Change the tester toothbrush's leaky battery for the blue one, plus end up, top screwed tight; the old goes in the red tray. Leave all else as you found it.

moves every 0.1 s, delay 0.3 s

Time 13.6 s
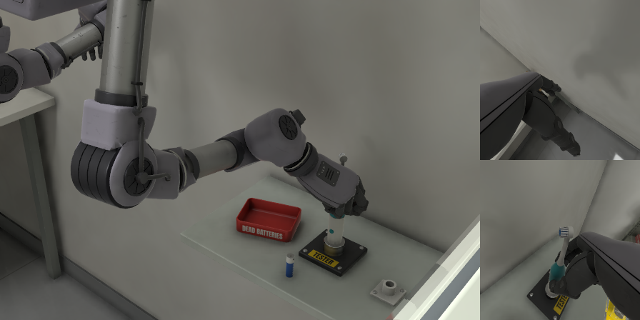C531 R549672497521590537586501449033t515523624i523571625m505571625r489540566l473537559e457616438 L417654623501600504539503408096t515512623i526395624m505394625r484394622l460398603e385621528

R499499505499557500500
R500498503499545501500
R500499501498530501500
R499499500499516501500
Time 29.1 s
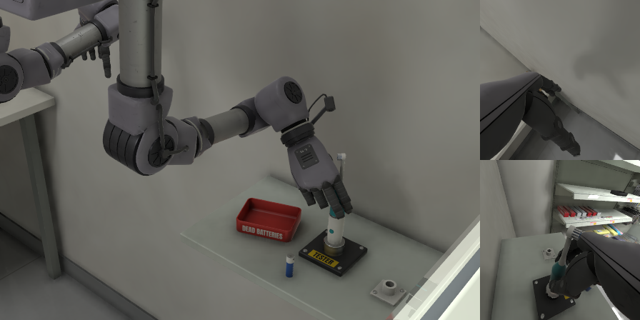C531 R549671498542591504506501400033t515523624i523571625m505571625r489540566l473537559e463621467 L417654623502600504539503408096t515512623i526395624m505394625r484394622l460398603e385621528

R499500500
hold
hold
Rt500502500i500499500m500498500
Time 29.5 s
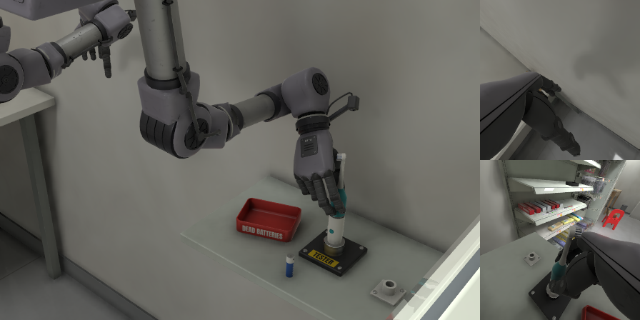C531 R549671498540591487469500405033t515523624i523571625m505571625r489540566l473537559e475621479 L417654623502600504539503408096t515512623i526395624m505394625r484394622l460398603e385621528

R500500500500499500500t500505500i500495500m500494500
R500499500t500508500i499492500m500495500
R500499500500498500500t500504500i499491500m500495500
Rt500499500i500496500m500501500
R500500500500498500500t501507498i500498499m500496498
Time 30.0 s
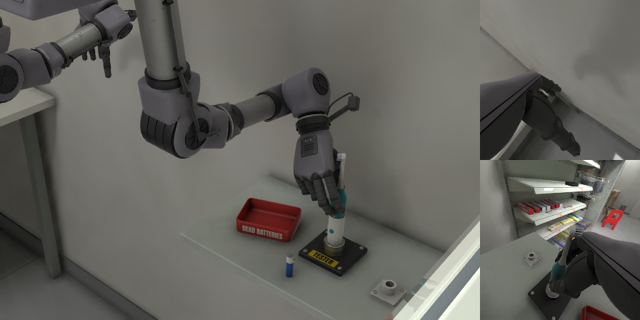C531 R549671498540591487469500405030t515524624i523570625m505569625r489540566l473537559e475621479 L417655623502600504539503408096t515512623i526395624m505394625r484394622l460398603e385621528

R500500500500491500500t503525492i499491497m500489495r500500498l500501498
R500500499500482500500t504533488i499486495m500484494r500500497l500500497
R499500498500467500500t503530489
R500500496500453500500t503533486i499484494m500483493r500500497l500500498
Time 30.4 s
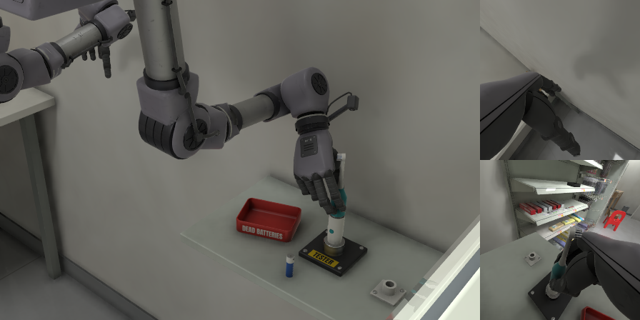C531 R549671498540591488471500404025t515526624i522564625m505567625r489540566l473537559e475621478 L417655623502600504539503408096t515512623i526395624m505394625r484394622l460398603e385621528

R500500495500446500500t504536483i499482493m500481491r500500497l500500498
R501500495500443500500t505540480i498480492m500479490l500500498
R502500496501444499500m500480491r500500497l500500498
R502500496501444499500i498481493l500501498
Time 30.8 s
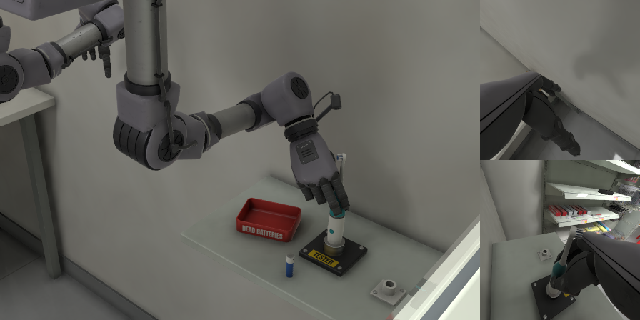C531 R549671498541591506514500401021t515529624i522564625m505566625r489540563l473537556e464621469 L417654623502600504539503408096t515512623i526395624m505394625r484394622l460398603e385621528

R503500496501444500500r500501497l500501498
R503500497500444500500
R504500497500447500500
R504500498501450500500t504539482i499482493m500481492r500501498l500501499
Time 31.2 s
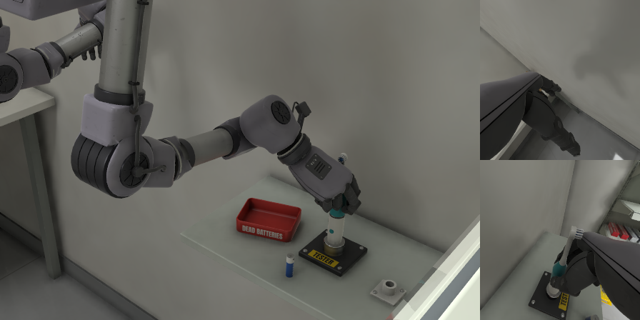C531 R549671498527591532576500435020t515529624i522563625m505566625r489540560l473537554e456617443 L417654623502600504539503408096t515512623i526395624m505394625r484394622l460398603e385621528

R504500498501454500500
R504500498500458501500t503538482m500482492r500501499l500501499
R504500499499461501500
R504501499500461501500t503537483i499483493r500501500l500501499
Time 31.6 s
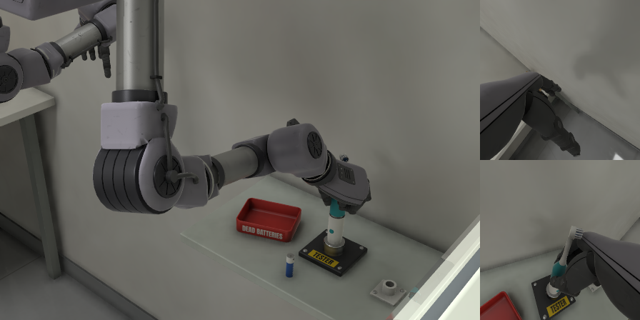C531 R548671498493591541599500516020t515529624i522563625m505565625r488541557l473539552e472607418 L417654623502600504539503408096t515512623i526395624m505394625r484394622l460398603e385621528

R504501499500462501500
R504500500499461500500
R504500501499455500500
R504500502500448501500t503539481i499482493m500481492
